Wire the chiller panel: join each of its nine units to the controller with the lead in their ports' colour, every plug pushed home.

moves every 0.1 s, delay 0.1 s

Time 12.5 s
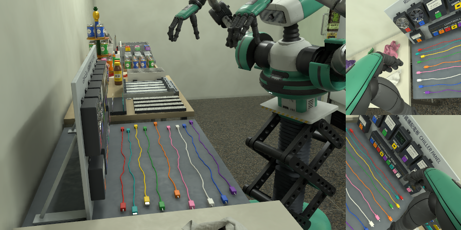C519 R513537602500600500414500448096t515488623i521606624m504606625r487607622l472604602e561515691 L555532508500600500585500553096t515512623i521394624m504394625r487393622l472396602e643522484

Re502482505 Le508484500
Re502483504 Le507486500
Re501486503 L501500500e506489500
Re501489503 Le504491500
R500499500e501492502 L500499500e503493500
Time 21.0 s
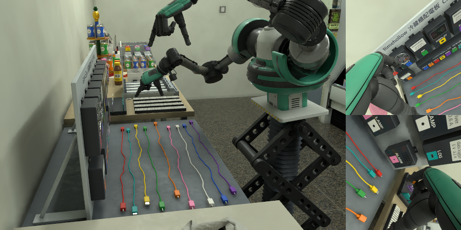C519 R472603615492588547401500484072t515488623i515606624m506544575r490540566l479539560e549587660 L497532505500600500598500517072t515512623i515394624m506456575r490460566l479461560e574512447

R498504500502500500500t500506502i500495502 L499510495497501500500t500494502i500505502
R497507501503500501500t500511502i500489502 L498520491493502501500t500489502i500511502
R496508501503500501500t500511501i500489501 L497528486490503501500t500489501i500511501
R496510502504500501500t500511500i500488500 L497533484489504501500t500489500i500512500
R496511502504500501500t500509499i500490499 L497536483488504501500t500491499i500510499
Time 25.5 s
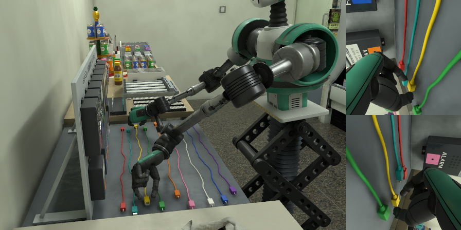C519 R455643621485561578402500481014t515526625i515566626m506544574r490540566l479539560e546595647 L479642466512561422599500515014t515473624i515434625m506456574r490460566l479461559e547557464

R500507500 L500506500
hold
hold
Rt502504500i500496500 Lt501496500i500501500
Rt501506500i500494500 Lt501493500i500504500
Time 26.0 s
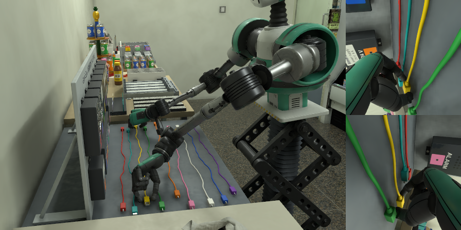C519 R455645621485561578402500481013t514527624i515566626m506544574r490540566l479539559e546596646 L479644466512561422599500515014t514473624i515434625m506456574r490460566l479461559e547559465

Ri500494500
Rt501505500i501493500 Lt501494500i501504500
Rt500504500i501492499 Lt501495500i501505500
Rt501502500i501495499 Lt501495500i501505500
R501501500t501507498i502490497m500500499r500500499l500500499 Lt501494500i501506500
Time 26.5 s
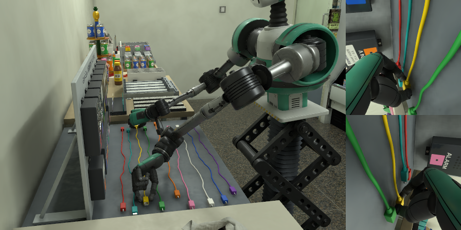C519 R455645621485561577402500481004t515533625i515561627m506544574r490540566l479539559e546596646 L478644466512561422599500515005t515466625i515436626m506456574r490460566l479461559e547559465

Rt502515495i503483494m500500497r500500497l501500497 Lt501495498i501506498
Rt502520492i504478491 Lt501488495i502513495m500500497r500500498l500500498
Rm500500497r500500497l501501497 Lt502481492i503520492r500500497l501500497
Rt502520493i504477491m500500497r500500497l501500498 Lt503480492i504520492m500500497
Rm500500497r500500497l500500498 Lt502481493m500500497r500500497l501499497
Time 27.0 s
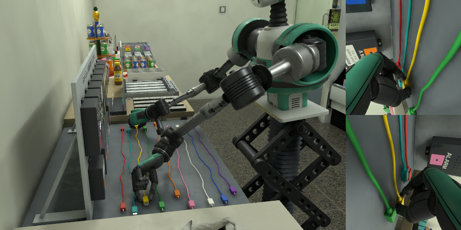C519 R455645621485561578402500481002t515535624i516560626m506544571r490540563l479540556e546596646 L478644466512561422599500515001t515463624i515438625m506456572r490460564l479461557e547559465

Rm500500497r500500497l500500498 Lt502482493m500500497r500500497
Lm500500497l500500498
Ri504478491m500500497r500501497l500501498 Lm500500497r500500497l500500498
hold
Rm500500497l500501498 Lm500500497r500499497l500499498
R501498500m500500497r499501498 L502500500
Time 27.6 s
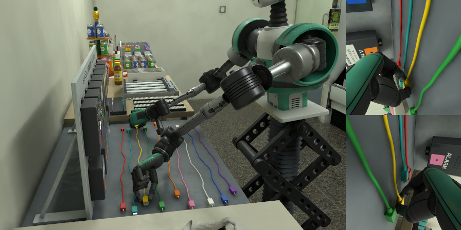C519 R455645621485561578402500481002t515534624i516560626m507544566r491541558l479540552e546596646 L478644466512561422599501515001t515463624i517438625m506456567r491460559l479460553e547559465

R504487500500499500500 L505487502m500500497r499499498l500499498e501488494
R507473498500497500500t502517494i503481493m500501498r499501499l500501499 L508474505500502500500e504480488
R511465490501493501500t502511497i502487496r500502499e501490516 L509467513500508501500t503484494i501518494m500499498r499499499l500499499e508480484
R514465481502489502500t502510497i502488496e502489515 L510469521499513501500t503482493i501520493e513488483
R515472475503485502500t502512496i503486495 L508477525498516501500r500499499
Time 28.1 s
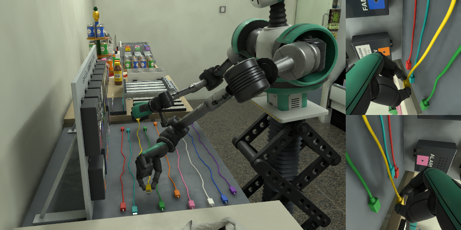C519 R458634618478561577404499473004t515534624i516560626m507545563r490543556l478542551e547593651 L481634470505561421600501507002t515463624i516438625m506455563r490458557l478458551e549552460

R514480473503483502500t502515495i503484494 L507485526498517501500r500499499
R513484472503483502500t502517494i503482493 L505488527498518501500
R512483472503483502500t502519493i502481493 L506488527499518502500t502487496i502514495e507497492
R513483472504483502500t501513496i501487496 L506488527499518502500t502492498i501509497e509501491
R513482472503483502500t501511497i501489497 L506488527499518502500i502510497
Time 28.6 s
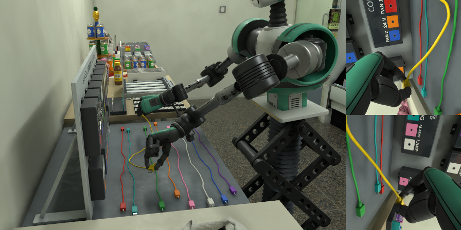C519 R464623603453555569416498445003t515534624i516559626m507545563r490543556l478542551e549590656 L484625485478559422597504475002t515464624i515438625m506455562r490457556l478458551e553549455

R513482472503483502500t502510497 L506488526498518502500i501509497
R512483472503483502500 L505490526498518502500
R511483472503483502500i502489496 L503492526498518501500e506499494
R510482471502483502500t501510497 L501493524499518501500e508503493
R508481470502482502500 L499496523499518502500t501489496
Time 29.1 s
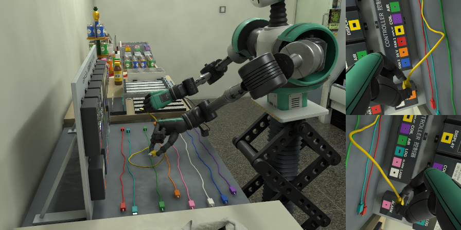C519 R470613587432549554438499422004t515533624i516559626m507545562r490543556l478542551e549588659 L485620499451555432583505444003t516465625i515438625m506455562r490457556l478458551e556548452

R506479469501482502500 L497498522498518502500
R504479468501482501500t501512497 L494500521498518502500t501491497e504503497
R502478467500482501500t501514496i502487496 L492502521499518502500t501490497i502511497e506508496
R500478466499483502500t502516495i503485495 L491505520499518503500t501488496i502513496
R498477465499483502500t502517494i503482494 L489506519498518503500t501485495i502515495
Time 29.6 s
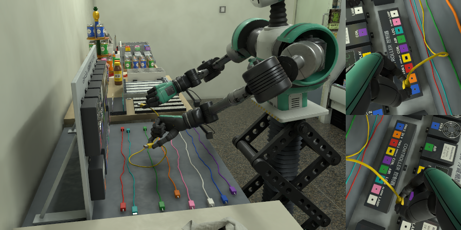C519 R472602569416546529467499406004t515534624i516560626m507545563r490543556l478542551e545584658 L481620512430551450560505420003t516464624i515438625m506455562r490457556l478458551e559550450

R494479465500482502500t503519493i503480492e482488492 L486507519498518502500t502483494i503517494
R489481466500482502500t503521492i503478491 L481508518498518501500t502482493i503519493
R479487467500483502500 L471510517498518500500t502481493i503520493
R470493467500483502500 L461512517499517499500e483505517
R465499471500485502500t506519493i494479490 L456513514499513498500e481508521
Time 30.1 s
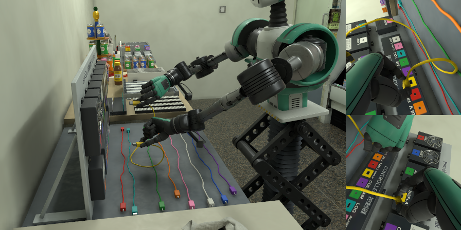C519 R465593549410543502498499400000t512536623i527557626m507545563r490543556l478542551e535579653 L470624522416547474531502405002t515464624i515439625m506455562r490457556l478458551e556551453

R463503476500488501500t510518494i493479490 L457513510499510497500e483512522
R469504482500491501500t513517494 L464510507499507498500e487513519
R477503487500493501500t513520493i501479492 L474507505500505499500
R488502493t507522492i504482493 L486503503500502499500
R496500498t500523491i503482493
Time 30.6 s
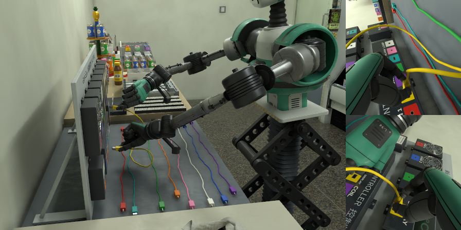C519 R449594538410541486516500401003t521533625i516558626m507545562r490543556l478542551e526572644 L451630527415550486516499401002t515464624i515439625m506455562r490457556l478458551e548557463

Rt497516495i501486495 Lt501487496i502514496
Rt497510497i500490497 Lt500492498i501509498
Ri501490497
hold
Lt501491497
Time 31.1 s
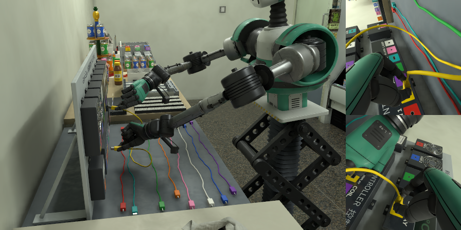C519 R449594538410541485516500401004t518534625i515560626m507545562r490543556l478542551e526572643 L451630527415550485517499401003t515465624i515438626m506455562r490457556l478458551e547557464

L499499500501501500500
R500499501502499500500 L497498498502503500500
R499500500503498500500t499509497i502490497 L496498494502504500500
R499500500503498500500t498509497 L496498494t501492498i501508497
R500500500504498500500 L497499498
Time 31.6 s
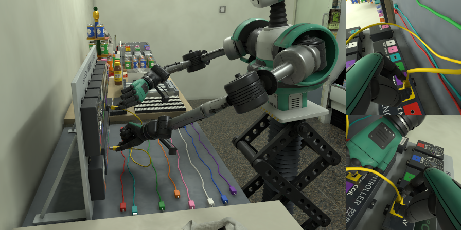C519 R448594538410542485518503402004t518533624i516560626m507545562r490543556l478542551e525570643 L449630526415551490513501401003t515464624i515438626m506455562r490457556l478458551e549561462

R500499500505497501500m500500501 L497499500m500500501
R499500500506497500500r500500501l500500501 L497499500
R499500500506496500500 L497498499
R499499500506496500500 L497498499
R498500501506497500500 L497497499
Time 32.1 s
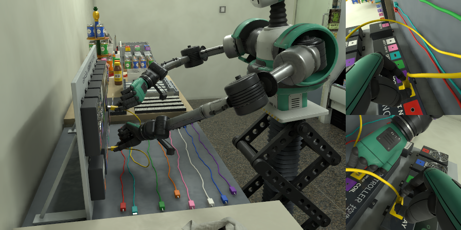C519 R448594538411542484523512404004t516533624i516560626m507545563r490543557l478542551e523565643 L448629525415551490513501401003t515465624i515438625m506455563r490457556l478458551e550562462

R499500501505497500500 L497497499t501491497i501508498
R500500500503498500500 Lt501489496i502510497
Lt501488496i502512497
Lt501486496i502514496
Lt501485495i502516495
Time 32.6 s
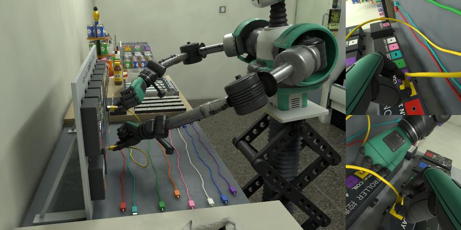C519 R448594538411543483527518405004t516533624i516560626m507545563r490543557l478542552e521560642 L447629525415551490512501401003t515464624i516438625m506455563r490457556l478458551e550562462

R500500500499501500500 Lt501483494i502517494
R499500500497501499500 Li503517494m500500499
R499500500495501498500
R498499500494502498500
R498500500493502499500
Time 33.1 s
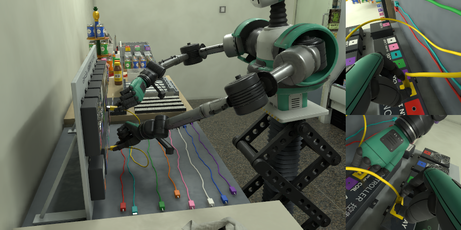C519 R447594538412544483525513404004t516533624i516560626m507545563r490543557l478542552e522562642 L447629525415551490512501401002t515464624i516439626m506455562r490457556l478458551e550562462

R498500500493502499500
R499500501494502499500
R499500500494502498500
R498499500495501499500
R497499499
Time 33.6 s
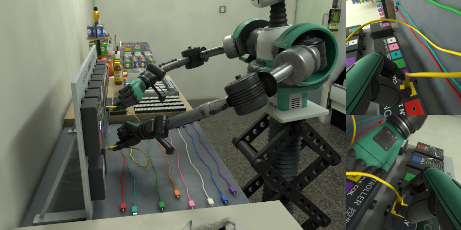C519 R447594538412544481522501402004t516533624i516560626m507545563r490543557l478542552e523566643 L447629525415551490512501401002t515464624i516439626m507455562r490457556l478458551e550562462

R496499499499500500500
R497497499
R497496500t501510497
R496496501t501512497i501488496
R496497501t501513496i501486495r500500499
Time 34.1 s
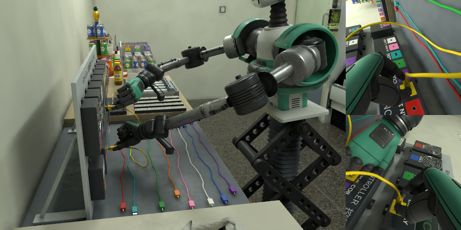C519 R445593537413544480522499402004t516534624i516560626m507545563r490543557l478542552e523566643 L447629525415551490513501401002t515464624i516439626m507455562r490457556l478458551e550562462

Rt501515495i502484494l501500499
Rt501517495i503483494m500500499
Rt501518494i503482493
hold
R497499500t502525490i505475489 L498500500t502477491i503523490m500500501
R495499500t503533484i507467483m500500501 L496501500t504469485i505531484
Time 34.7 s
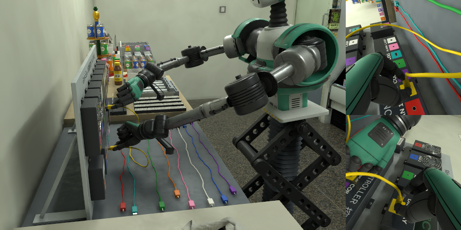C519 R445593538413544480522499402003t516534624i516559626m507545563r490543556l479542551e523565643 L447629525414551490513501401002t515464624i516439625m507455562r490457556l478458551e550562462

R493499500 L495501499t504468484
R492500501 L494501498i506531485
R492500501501500500500 L494501498499501500500
R491500501 L493500498
R490500501 L492500497
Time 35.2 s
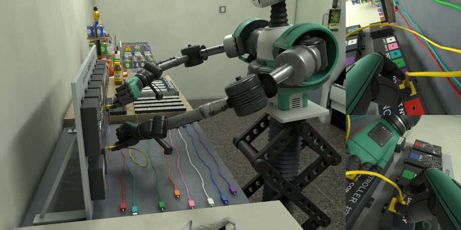C519 R444592537413545480522500403002t517535624i516559626m507545563r490543556l479542551e522564642 L446629525414551490511500401001t516463624i516439625m507455563r490457556l478458551e549563463

R489500501501500501500 L491500497
R488500501t501532485i507466482m500500499 L490501496
hold
L492501497
hold
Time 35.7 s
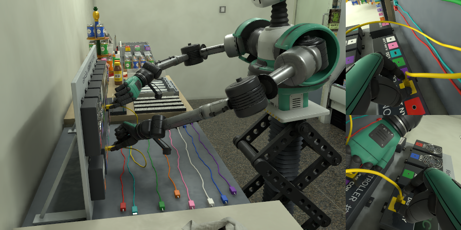C519 R443592538413545480523501403002t517535624i516559626m507545563r490543556l479542551e522562641 L445629525415551491511500401001t516463624i516439625m507455563r490457556l478458551e549564464

Rt502532485
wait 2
Rt502530486i506467483
R495501501t501515495i503483494
R497501501t500499500i499500500
R498501500i500501500
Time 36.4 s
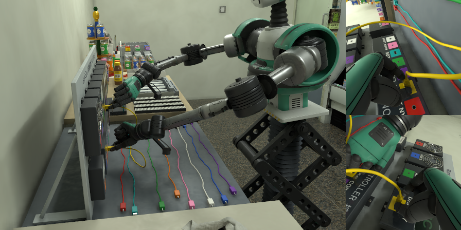C519 R443592537413544480523501403002t517535624i516560626m507545563r490543556l479542551e521562641 L445629525415551491511500401001t516463624i516439625m507455563r490457556l478458551e549564464

R499501500t500498500i499501500 Lt502469486i506532484
R503501500t500498500i500501500
R507502501t500497500i500502499
R509502501t499494500i499506499m500500502r500499502l500499501
R510502501t498496500i499504499m500499507r500498506l501498505
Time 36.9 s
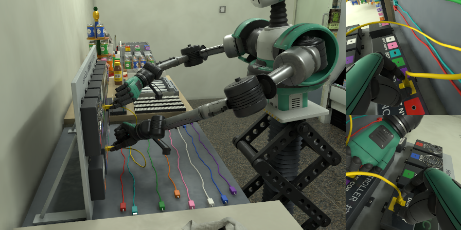C519 R444593538412544480522501403007t517532624i516563626m507545563r490543556l479542551e522564642 L445629525415551491511500401001t516463624i515439625m507455563r490457556l478458551e549564464

R506502501m500499505r500499504l500499504
Rm499499507r500499503l500499503
Rm499500505r500498504l501498503
Rm500500505l501498503
Ri500499500
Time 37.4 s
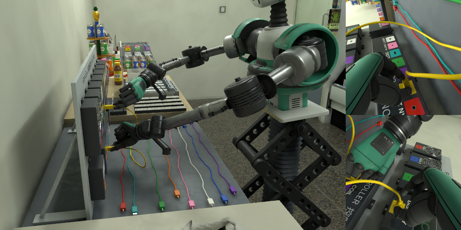C519 R447593538412544480522501403013t515528624i515567625m506543571r490540562l479539556e523565644 L445629525415551491511500401001t516463624i515439625m507455563r490457556l478458551e549564464

Rm500500502r500500502l500500501
R498501499l500500501
R498502499r500501501
Rl500501501
hold
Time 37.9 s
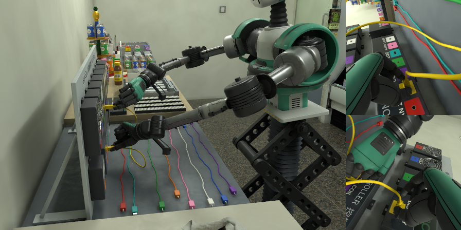C519 R447593538412544480522501403012t515528624i515567625m506543574r490540565l479538559e523565644 L445629525415551491511500401001t516463624i515439625m507455563r490457556l478458551e549564464

hold
R498501499t500504500i501495500
hold
R498501499i500494500
Rt500503500i500495500 Lt501469485
Rt499503500i500495500
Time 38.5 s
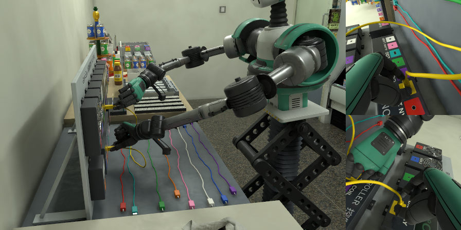C519 R447593538412544480523501403006t516531624i516561626m506544574r490540566l479539559e523565643 L445629525415551491511500401001t516463624i515439625m507455563r490457556l478458551e549564464

Rt500503500i501494500
R498501499t500504500i501494500
R496501499t500504500i501494499
R495501499t500504500
R495501500t500503499i501495498
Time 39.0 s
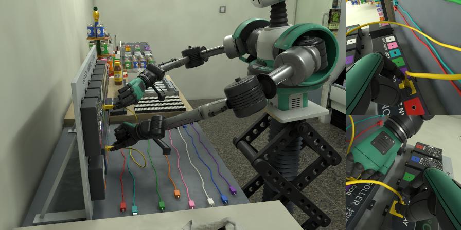C519 R446594537412544480523501403000t516535624i517554626m506544574r490540566l479539559e523565643 L445629525415551491511500401001t516463624i515439625m507455563r490457556l478458551e549564464

R495500500t500508497i501491497m500500497r500500498l500500498
R495500500t500514495i502484494r500500497
Rm500500497l501500497
Rm500500497r500500497
Rm500500497r500500497l501501498
R495499500m500500497l500500498
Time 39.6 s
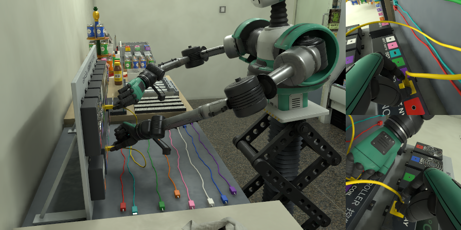C519 R446594537413544480523501403000t516538624i516552625m506544570r491540562l479539556e523565643 L445629525415551491511500401001t516463624i515439625m507455563r490457556l478458551e549564464

R495498500m500500497r500500497l500500498
R493498500
R491498500t500512496m500500497r499501497l500501498 Li507533483
R489498501
R487498501m500500497l500501498
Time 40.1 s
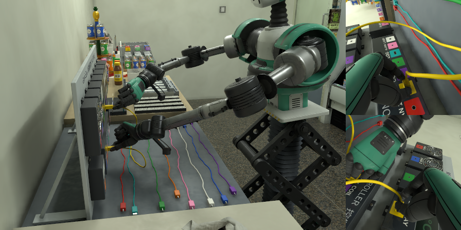C519 R446593537413545480523501403000t517538624i516552625m506544566r490540558l479540553e523565642 L445629525415551491511500401001t516463624i515439625m507455563r490457556l478458551e549564464

hold
Rm500501498r500501499l500501499
hold
hold
R492500501t499510497i502488495m500500501r500501500 L496500499t500484494i503518494
R496501502t499502499i501498498m500499505r500499502l500499501 L498500501t499500500i500501500
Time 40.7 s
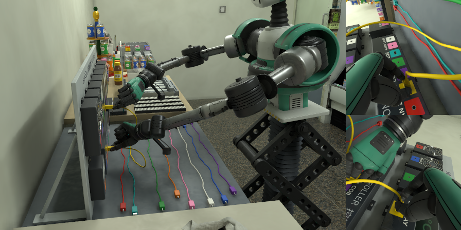C519 R446593537413545480523501403000t517538624i516552626m506545563r490542556l478541551e522564642 L445629525415551491511500401001t516463624i515439625m507455563r490457556l478458551e549564464

R497501502t498492501i499510500m500499510r500499505l501498506 L499500502t500501500i500499500
R498500502t498489501i498514500m500500506r500499508l500498505 L500500502t500501500i500498500
R499499501t498487501i498515500m500500503r500499507l500499503 L501499502t500501500i500498500
R502497501t498490501i499508500m500500502r500500504l500500502 L503497502t500501500i500498500
R508490501t500497500i500502500m500500502r500500502 L507490502t500507500i500496500m500502503r500500503l501502502
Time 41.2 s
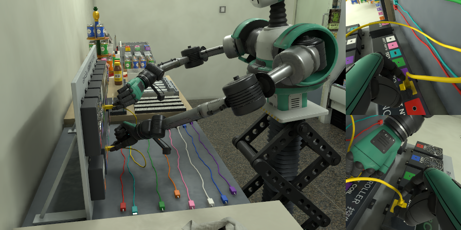C519 R446594538413544480522501403013t515527624i515567625m506544571r490540565l478539556e523565643 L445629525414551490512500401007t516467625i515436626m507455563r490457556l478458551e549563464

R514485504500501500500t500501500m500500502l501500502 L514484501500499500500t500507499i500498500m500501503r500501504l501503503
R526489511499505499500m500500502 L527486498501496500500t499506499m500501507r500502507l500502505
R537498519499508497500i500499500l500500502 L541492494502492500500t499502500m500500506e509471483
R541504524499511497500 L548495490503489500500t500499500r500500503e514477480
R539507527499514497500l500500501 L549495487503488500500m500499503r500500502l501500502
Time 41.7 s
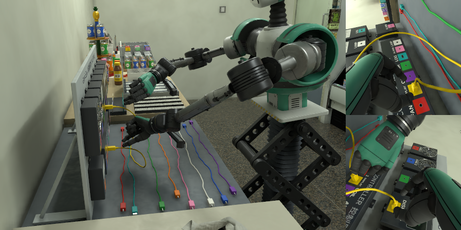C519 R459590544412546487515499401014t515527624i515567625m506544574r490540566l478539559e528568650 L459623524415551485519503402015t515475624i515433626m507457570r490459563l478461556e550551458

R531513529499517497500e521516517 L545495481503486499500t500499500m500500502r500500502e525498476
R521515529499518498500 L538491475503484499500m500500502r500500502l501500502
R512518528499518499500 L528490469502483498500m500500502r500500502l500500502
R505520527500518499500 L520490466502482497500e525501482
R502520527500519498500 L515490464501482496500
